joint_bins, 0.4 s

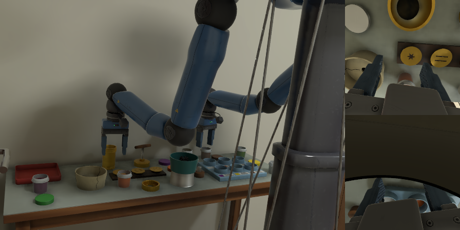R joints -25 37 53 0 -91 -5, 592 28 82, 0 0 -100, 51 -86 0, 66. L joints 37 8 102 0 -110 -30, 402 453 100, 0 0 -100, 11 -99 0, 66. Torso joints 741. Base. Camera -794 512 488, 96 -22 -19, -21 -97 8

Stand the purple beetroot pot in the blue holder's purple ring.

135 135 115 128 134 167 179 169 139 114 127 132 94 179 128 128 128 128
